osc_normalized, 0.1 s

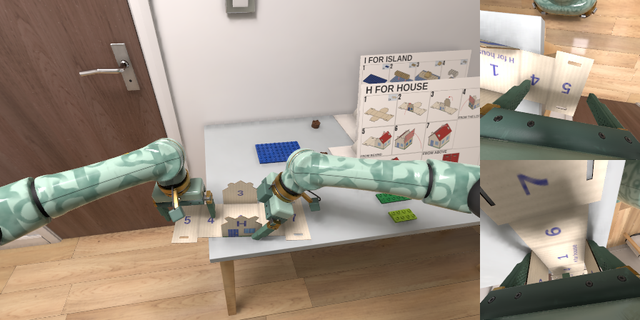R 488 -101 17, 7 48 -88, -99 13 -1, 103. L 516 70 20, -1 -9 -100, 13 99 -10, 110. Base. Head -9 44. Camera 180 -12 537, 71 -11 -70, -15 -99 0

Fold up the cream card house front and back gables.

[0.001, 0.002, -0.001, 0.000, 0.000, 0.000, -0.82, -0.002, -0.015, -0.031, -0.109, 0.002, -0.002, -1.00, 0.000, 0.000, 0.000, 0.000, 0.000]
